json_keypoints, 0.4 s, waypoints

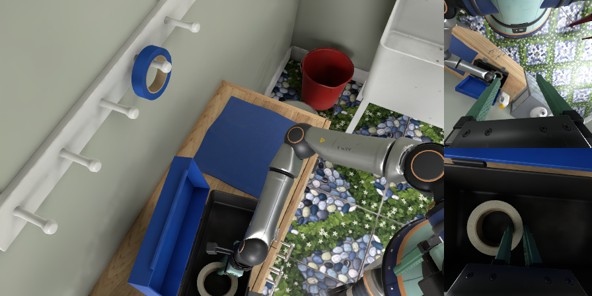R 473 -299 23, 28 -19 -94, -57 -82 -1, 19. L 284 -20 615, 0 0 -100, 0 100 0, 80. Camera 568 -1 1208, -16 -48 -86, -95 33 -1
{"right": {"points": [439.2, -276.3, 135.7, 484.2, -283.0, 22.9, 462.1, -314.9, 22.7]}, "left": {"points": [283.7, -19.8, 734.9, 283.7, 30.1, 614.9, 283.7, -69.9, 614.9]}}

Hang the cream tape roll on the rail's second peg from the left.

{"right": {"points": [430.7, -270.2, 280.0, 486.5, -298.2, 177.0, 474.6, -314.7, 177.0]}, "left": {"points": [283.7, -19.9, 735.0, 283.7, 30.0, 614.9, 283.7, -70.0, 615.0]}}
